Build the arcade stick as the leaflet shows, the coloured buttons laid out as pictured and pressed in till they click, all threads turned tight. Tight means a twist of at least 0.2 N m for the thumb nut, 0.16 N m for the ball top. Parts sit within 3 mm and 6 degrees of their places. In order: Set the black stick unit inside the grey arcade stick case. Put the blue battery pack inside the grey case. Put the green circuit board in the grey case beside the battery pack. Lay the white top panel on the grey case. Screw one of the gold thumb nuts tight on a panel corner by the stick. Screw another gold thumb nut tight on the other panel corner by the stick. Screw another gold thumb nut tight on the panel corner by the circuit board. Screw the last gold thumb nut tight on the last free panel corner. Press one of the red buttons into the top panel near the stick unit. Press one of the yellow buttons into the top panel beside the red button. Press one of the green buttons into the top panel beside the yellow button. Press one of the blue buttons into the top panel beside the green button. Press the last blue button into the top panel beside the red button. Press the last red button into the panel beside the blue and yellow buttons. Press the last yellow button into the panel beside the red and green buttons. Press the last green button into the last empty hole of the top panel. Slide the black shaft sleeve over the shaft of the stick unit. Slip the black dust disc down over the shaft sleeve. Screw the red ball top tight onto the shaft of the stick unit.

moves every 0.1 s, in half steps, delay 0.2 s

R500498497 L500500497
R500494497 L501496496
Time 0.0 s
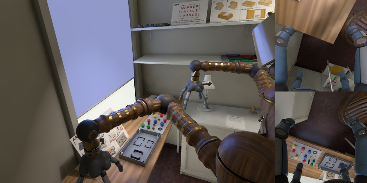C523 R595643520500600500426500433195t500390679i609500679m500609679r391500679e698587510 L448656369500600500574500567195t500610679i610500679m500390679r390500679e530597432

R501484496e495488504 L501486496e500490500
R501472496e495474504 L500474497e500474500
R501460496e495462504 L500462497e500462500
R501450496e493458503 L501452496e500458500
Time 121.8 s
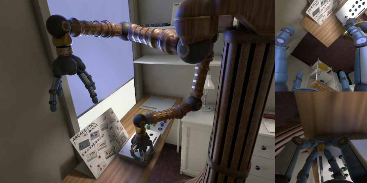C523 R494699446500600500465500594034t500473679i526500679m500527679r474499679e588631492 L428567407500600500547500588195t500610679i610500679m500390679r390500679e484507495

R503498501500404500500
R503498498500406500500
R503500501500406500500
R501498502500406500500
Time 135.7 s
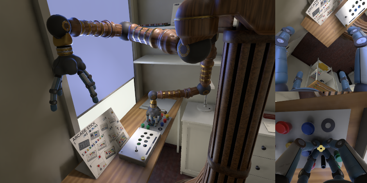C523 R522707550500600500403500474018t500481678i519499678m500519678r481500678e626630550 L428566408500600500547500588195t500610679i610500679m500390679r390500679e483507495

R461440454500460500500e449508489
R443460435502442499500e431518455
R433480427502434499500e423524422
R433492427500436500500
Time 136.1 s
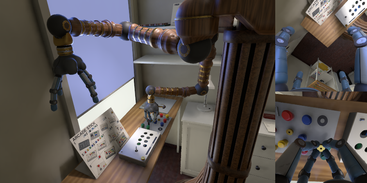C523 R515694543500600500412500453018t500481678i519499678m500519678r481500678e622631550 L428566408500600500547500588195t500610679i610500679m500390679r390500679e483507495

R448496438501448502500
R465498456501462502500
R473498468501470502500
R477498470501472502500
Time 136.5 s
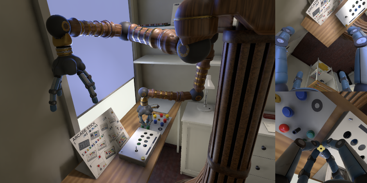C523 R502692530500600500440500420018t500481678i519499678m500519678r481500678e607635534 L427567408500600500547500588195t500610679i610500679m500390679r390500679e483507495

R479500469501474502500e471500382
R473500460501468502500e462492383
R459498450504456502500e448484392
R447496437503446501500
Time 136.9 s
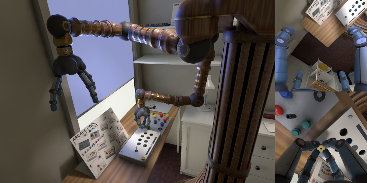C523 R496692523500600499459499409018t500481678i519499678m500519678r481500678e600636514 L428566408500600500547500588195t500610679i610500679m500390679r390500679e484507495

R440496430501436502500
R434494421502430503500
R435494416502428503500e441472448
R439494413501426502500e442470450
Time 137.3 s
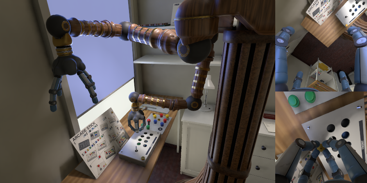C523 R484692509501600499502499400018t500481678i519499678m500519678r481500678e588632495 L428567407500600500547500588195t500610679i610500679m500390679r390500679e484507495

R444496410499426503500e446472459
R447496408499426503500e449472467
R450496406499426503500e450470469
R453496406499426503500e449468472
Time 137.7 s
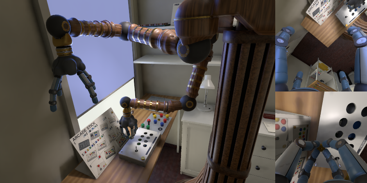C523 R470692490501600500555499416018t500481678i519499678m500519678r481500678e576626484 L428567407500600500547500588195t500610679i610500679m500390679r390500679e484507495

R458496410499432503500e454468475
R467500419499440503500e459470479
R481514447499460503500e470480489
R493526478498484504500
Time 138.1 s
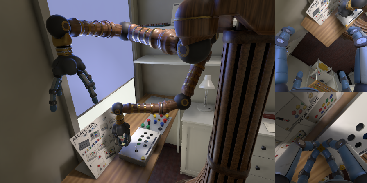C523 R460691470501600500590499456018t500481678i519499678m500519678r481500678e565619478 L428567407500600500547500588195t500610679i610500679m500390679r390500679e484507495

R502520496497496502500
R504506502
R504500502
Rm499489494r511499494
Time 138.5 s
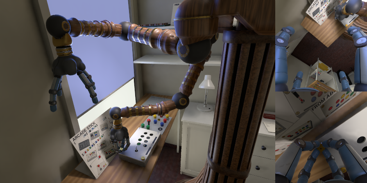C523 R458695465500600500595500469018t500481678i519499678m500519678r481500678e561616477 L428567408500600500547500588195t500610679i610500679m500390679r390500679e484507495

hold
R504504502
R503510505
R503514505
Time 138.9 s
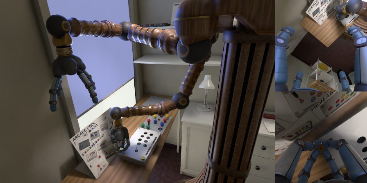C523 R458696465500600500595500468018t500481678i519500678m500519678r481499678e562617477 L428567407500600500547500588195t500610679i610500679m500390679r390500679e484507495

R504514502
R504510502
hold
hold
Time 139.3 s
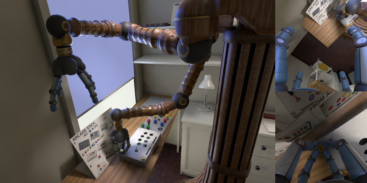C523 R458699465500600499595500468018t500481678i518500678m499519678r481499678e561617478 L428567407500600500547500588195t500610679i610500679m500390679r390500679e484507495

R502502503500524500500
R502502503500550500500
R502500503500574500500i490500495r512500494e495488479
R502500503500594500500
R502502503502604499500
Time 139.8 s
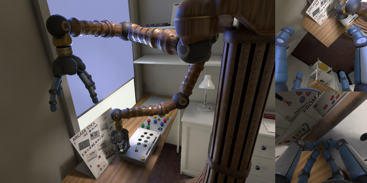C523 R458699465500600499588500452018t500481678i518500678m500519678r481500678e561616477 L428567407500600500547500588195t500610679i610500679m500390679r390500679e484507495

R502500503502604499500e492482474
R502500503503604501500
R502500503503604501500
R502500503500604500500e491480472
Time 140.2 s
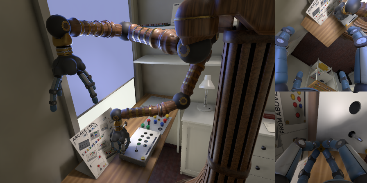C523 R458699465500600499532499405018t500482678i519500678m500520678r481501678e561614471 L428567407500600500547500588195t500610679i610500679m500390679r390500679e484507495

R502500503500604500500
R502500503502604499500
R502500503502604499500e488474472
R502500503501604502500
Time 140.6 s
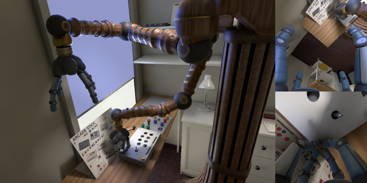C523 R458699465500600499456499410018t500482678i519500678m501520678r482501678e561611466 L428567407500600500547500588195t500610679i610500679m500390679r390500679e484507495

R502500503501604502500t500505497i489501494m497488494r510497495
R502500503502604499500e484474477
R502500503502604499500
R502500503500604500500e484472477
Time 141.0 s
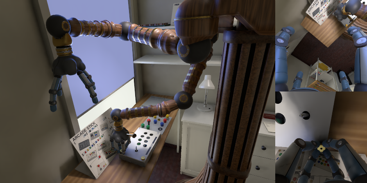C523 R458699465500600500405499468018t500481678i520499678m501519678r482500678e561607460 L428567407500600500547500588195t500610679i610500679m500390679r390500679e484507495

R503500505500604500500
R504500502502604499500i488503494m497491495r510499495
R504500502502604499500e482472484
R504500502501604502500
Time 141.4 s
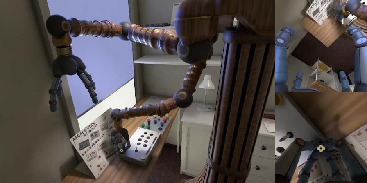C523 R458699465500600499410500544018t500480678i520498678m501518678r482499678e558601454 L428567407500600500547500588195t500610679i610500679m500390679r390500679e484507495

R502500503501602502500
R502500503500600500500e478470486
R502500503500598500500
R502500503502598499500
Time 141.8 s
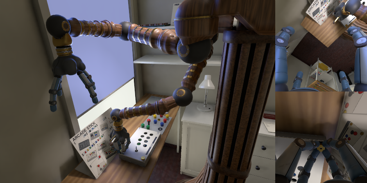C523 R458699465500600500468500595018t500480678i519499678m500518678r481499678e557596450 L428567407500600500547500588195t500610679i610500679m500390679r390500679e484507495

R504498502502598499500t500508496i490502495m499491496r511500494
R502500503501598502500e482476491
R502500503501596502500t500507497i491502496m499492496r510500495
R502498503502584499500t500503499i496501498m500496498r505500498
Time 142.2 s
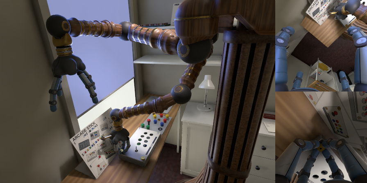C523 R458699465501600499541500591018t500480678i519499678m499518678r481498678e554590447 L428567407500600500547500588195t500610679i610500679m500390679r390500679e484507495

R502500503502566499500t500499500i501500500m500500499r500499500
R502500503500528500500t500499500i501500500m500501500r499500500
R504500502501488502500t500498500i502500500m500501500r499500500
R503498501501448502500t500498500i503500500m500502500r499500499e510528518
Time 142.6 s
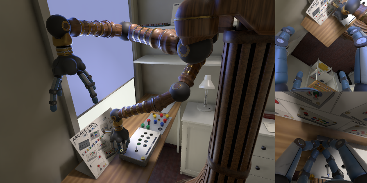C523 R458699465500600500587500549020t500480679i519499678m499519678r479499679e551586445 L428567407500600500547500588195t500610679i610500679m500390679r390500679e484507495

R503498501500418500500t500496500i505500500m500504500r497500499
R504498502500402500500m500504500
R503498501500398500500r498500499
R502498499500400500500i502500500m501502500r498501500
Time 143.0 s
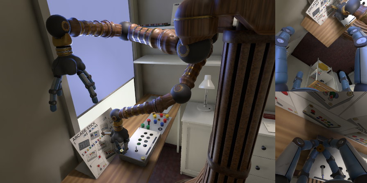C523 R458699465500600500567500574025t500476679i522499678m499521678r476498679e554590447 L428567408500600500547500588195t500610679i610500679m500390679r390500679e484507495

R503500501497402499500t500499500i502500501m501502501
R503500501497400499500i502501501r499501501
R503498501498400501500m500502501r499501501e502520521
R506498501500402500500
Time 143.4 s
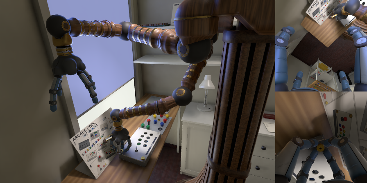C523 R458699465500600500496500600030t500474679i525499678m500525678r474499678e557597451 L428567407500600500547500588195t500610679i610500679m500390679r390500679e484507495

R503498501500402500500i501500500m500501500
R504500502500400500500
R503500501498400501500e499518523
R503498501497400499500
